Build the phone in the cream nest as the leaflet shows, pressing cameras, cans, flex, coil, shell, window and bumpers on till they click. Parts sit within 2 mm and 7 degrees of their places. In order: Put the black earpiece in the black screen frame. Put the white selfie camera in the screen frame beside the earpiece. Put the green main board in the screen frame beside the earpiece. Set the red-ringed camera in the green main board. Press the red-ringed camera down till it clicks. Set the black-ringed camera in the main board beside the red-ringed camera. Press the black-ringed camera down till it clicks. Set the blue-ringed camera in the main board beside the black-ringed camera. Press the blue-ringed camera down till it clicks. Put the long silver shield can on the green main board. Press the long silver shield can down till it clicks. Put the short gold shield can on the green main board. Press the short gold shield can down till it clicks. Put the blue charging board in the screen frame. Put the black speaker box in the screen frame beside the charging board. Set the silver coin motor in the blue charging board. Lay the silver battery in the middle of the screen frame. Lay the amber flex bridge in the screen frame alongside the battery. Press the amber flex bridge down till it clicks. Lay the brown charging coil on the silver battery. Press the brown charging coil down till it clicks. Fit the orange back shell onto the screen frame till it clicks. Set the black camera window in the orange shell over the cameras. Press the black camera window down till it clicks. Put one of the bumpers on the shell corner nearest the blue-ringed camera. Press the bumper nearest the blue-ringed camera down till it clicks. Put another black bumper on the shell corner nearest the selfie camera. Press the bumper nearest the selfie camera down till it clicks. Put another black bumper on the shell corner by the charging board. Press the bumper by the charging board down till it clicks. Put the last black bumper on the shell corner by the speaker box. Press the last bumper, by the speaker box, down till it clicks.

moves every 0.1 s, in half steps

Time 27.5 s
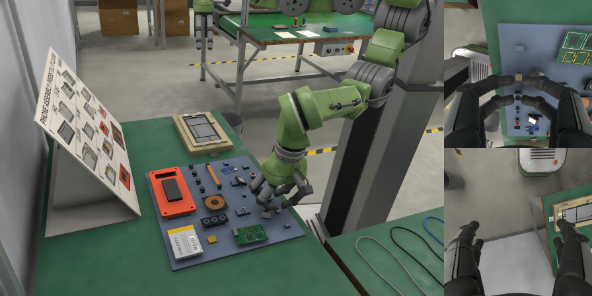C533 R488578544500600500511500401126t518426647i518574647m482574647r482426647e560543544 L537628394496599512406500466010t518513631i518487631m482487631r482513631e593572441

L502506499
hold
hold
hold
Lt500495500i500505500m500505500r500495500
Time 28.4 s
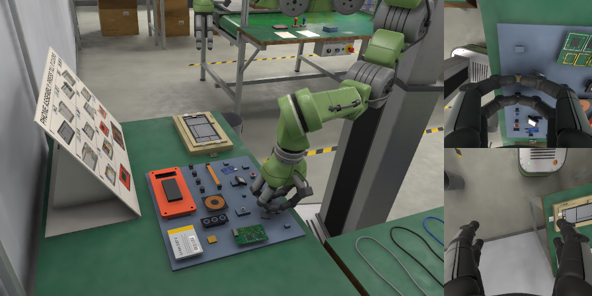C533 R488578544500600500511500401126t518426647i518574647m482574647r482426647e560543544 L537629394496599511406500465004t518510631i518490632m482493631r482508631e593572441

Lt500499499m500501499r500499499
Lt500497498i500504498m500501498r500499498
Lt500497499i500503499
hold
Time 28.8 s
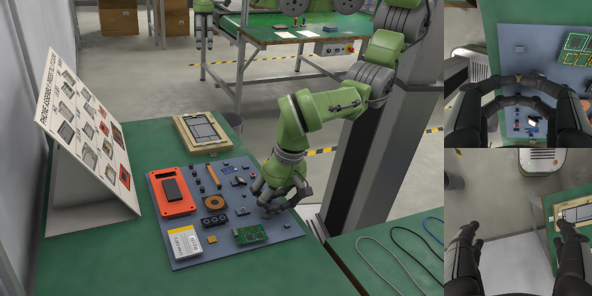C533 R488578544500600500511500401126t518426647i518574647m482574647r482426647e560543544 L537629394496599511406500465004t518510631i518490631m482493630r482507630e593572441

Lm500501500r500499500
Li500504498
L501494502
L499484504
L489476512
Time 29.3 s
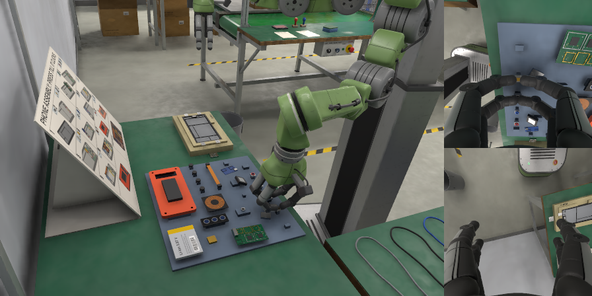C533 R488578544500600500511500401126t518426647i518574647m482574647r482426647e560543544 L537628394496599511406500465004t518510631i518490632m482493630r482507630e593572441

L472472524499500503500
L453472542e492492501
L439476555496502501500e487492498
L430480567
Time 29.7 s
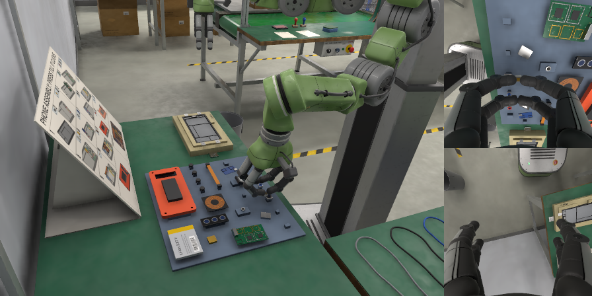C533 R488578544500600500511500401126t518426647i518574647m482574647r482426647e560543544 L528622402495599510406499466004t518510631i518490632m482493630r482507630e592571441

L428484574497500503500
L430486579
L433490582497500503500
L437492586
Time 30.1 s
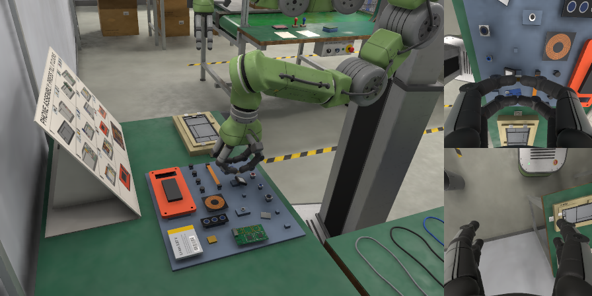C533 R488578544500600500511500401126t518426647i518574647m482574647r482426647e561543544 L513620417494600507406497466004t518510631i518490632m482493630r482507630e587571442

L442492588499500503500
L445492591499500503500
L450492594497500503500
L455496596497500503500
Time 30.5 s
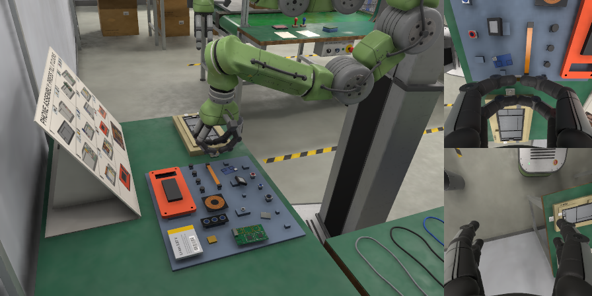C533 R488578544500600500511500401126t518426647i518574647m482574647r482426647e561543544 L502619434494600505406496466004t518510631i518490632m482493630r482507630e579571444

L460496599
L465496601499500504500
L470496602498500505500
L475500604497500503500
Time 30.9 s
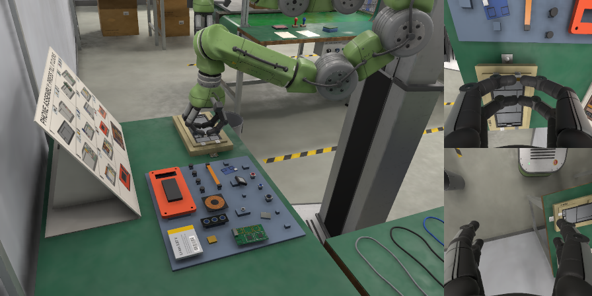C533 R488578544500600500511500401126t518426647i518574647m482574647r482426647e561543544 L492618457492600502406493466004t518510631i518490632m482493630r482507630e573571449

L479500605497500503500
L486502606
L493504606497502503500
L497506601497502503500
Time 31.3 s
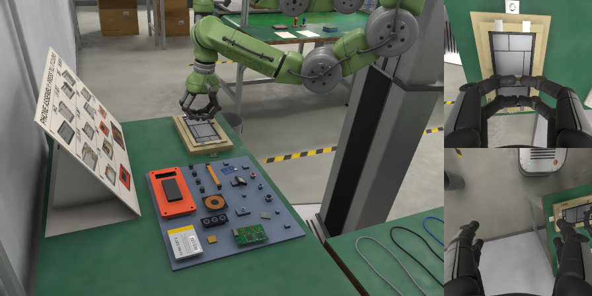C533 R488578544500600500511500401126t518426647i518574647m482574647r482426647e561543544 L489619479491600499406491467004t518510631i518490632m482493630r482507630e567569456

L498508592497500503500
L502514578499500503500
L501518563499500503500
L502518544
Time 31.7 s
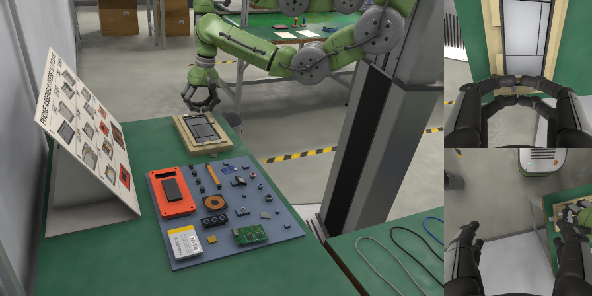C533 R488578544500600500511500401126t518426647i518574647m482574647r482426647e561543544 L488622496489599496406488467004t518510631i518490632m482493630r482507630e563568464

L502518525501500502500
L501514510
hold
L502500499
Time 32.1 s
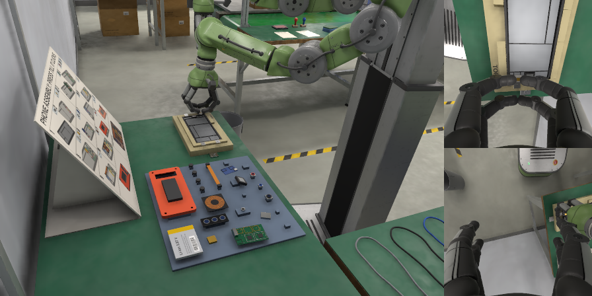C533 R488578544500600500511500401126t518426647i518574647m482574647r482426647e561543544 L488625500488599496406488467004t518510631i518490632m482493630r482507630e563568465

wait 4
L503498497
hold
hold
L501498497
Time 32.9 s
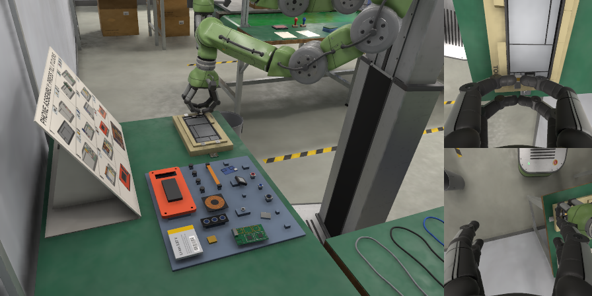C533 R488578544500600500511500401126t518426647i518574647m482574647r482426647e561543544 L488625499488599496406488467004t518510631i518490632m482493630r482507630e563568465

hold
hold
L502504499498500501500
L502508499496502501500
L502508499496502501500
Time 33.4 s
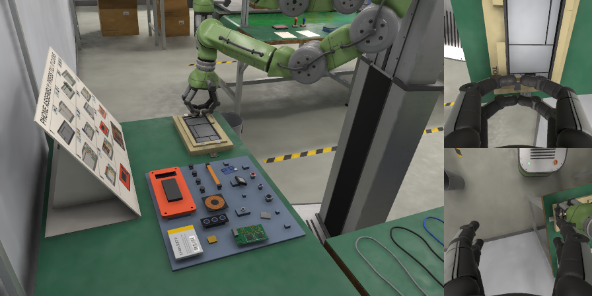C533 R488578544500600500511500401126t518426647i518574647m482574647r482426647e561543544 L488626499488599495406487468004t518510631i518490632m482493630r482507630e563568465

L501506497498500501500
hold
L502500499
L505500502
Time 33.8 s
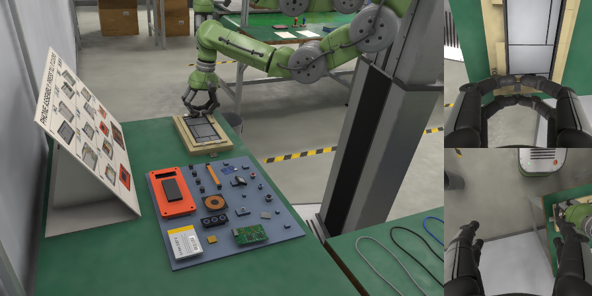C533 R488578544500600500511500401126t518426647i518574647m482574647r482426647e561543544 L488627499488599494406487468004t518510631i518490632m482493630r482507630e563568466

L505500502502500499500
L503498501509500495500
L501498497518500492500
L501498496522498490500
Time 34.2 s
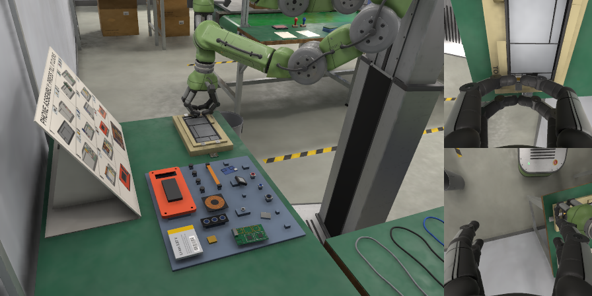C533 R488578544500600500511500401126t518426647i518574647m482574647r482426647e561543544 L488627500492600502406493467004t518510631i518490631m482493630r482507630e562568465

L501498496520498491500
hold
L501498497
L501498497502500499500
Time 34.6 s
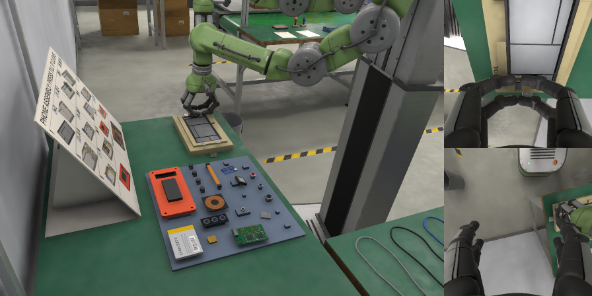C533 R488578544500600500511500401126t518426647i518574647m482574647r482426647e561543544 L488627500495599509406499466004t518510631i518490631m482493630r482507630e562569463

hold
hold
Lt500498499i500502499
Lt500499500i500501500
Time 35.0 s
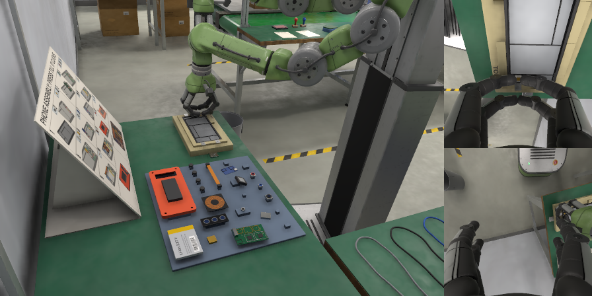C533 R488578544500600500511500401126t518426647i518574647m482574647r482426647e561543544 L488626499496599510406499466004t518510631i518490632m482493630r482507630e561568462

Lt500501500i500499500m500499500r500501500
Lt500502500m500498500r500502500
Lt500503500i500497500m500497500r500503500
Lt500503500i500497500m500497500r500503500
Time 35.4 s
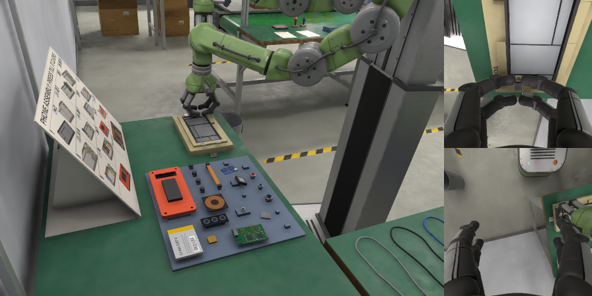C533 R488578544500600500511500401126t518426647i518574647m482574647r482426647e561543544 L488626500496599510406499466007t518511631i518488632m482491630r482509630e561568462

Lt500503500
Lt500503501
Lt500503501
L502492499t500504502
